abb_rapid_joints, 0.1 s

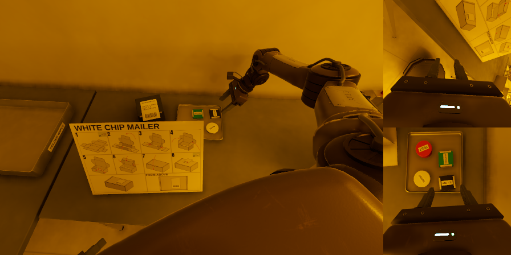R joints 57 52 -77 40 -59 29 -167, 549 -435 77, 24 47 -85, 90 -44 0, 65. L joints 43 88 -118 127 14 -7 -83, 258 208 88, 42 -52 -74, 0 -82 57, 35. Torso joints 849. Base. Camera 117 -34 748, 49 -26 -83, -47 -88 0
T_ROB_R: MoveAbsJ [57.3,52.4,-77.4,40.2,-59.0,29.2,-166.8], vmax, fine, tool0;
T_ROB_R: g_MoveTo 65.1;
T_ROB_L: MoveAbsJ [42.5,88.1,-118.3,127.1,13.9,-6.7,-82.8], vmax, fine, tool0;
T_ROB_L: g_MoveTo 35.0;
Set_torso [849.2];
Set_base [0.0,0.0,0.0];

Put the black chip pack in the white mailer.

T_ROB_R: MoveAbsJ [57.2,52.3,-77.3,40.2,-58.9,29.0,-166.7], vmax, fine, tool0;
T_ROB_R: g_MoveTo 68.1;
T_ROB_L: MoveAbsJ [42.6,88.0,-118.3,127.0,13.7,-6.7,-82.6], vmax, fine, tool0;
Set_base [-0.1,-0.2,0.0];
